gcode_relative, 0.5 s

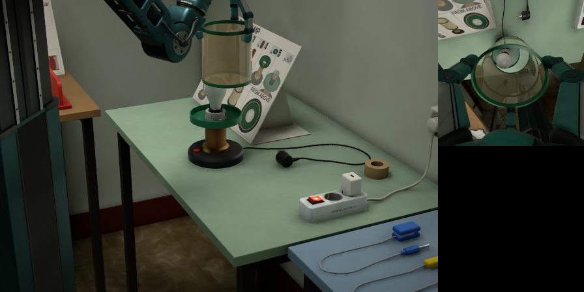R 224 441 1149, 0 0 -100, 5 -100 0, 121, tips 0 -71 154, 58 34 153, -59 34 153. Base. Camera 777 -1230 1605, -30 87 -40, 95 32 0

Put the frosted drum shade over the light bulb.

G91 G1 X-28.4 Y4.9 Z-79.7 A0.1 B0.2 C3.3 S105.9
